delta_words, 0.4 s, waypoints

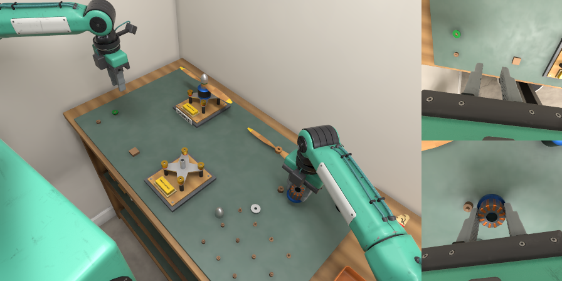R 255 704 446, 0 100 -1, 66 -1 -75, 40. L -276 552 729, 0 100 0, 69 0 -72, 29. Base. Camera 769, 1 74 67, 100 -1 0

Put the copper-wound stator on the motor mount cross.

R left 140 up 47 away 34 cw 3 close 39 L right 0 B500500500
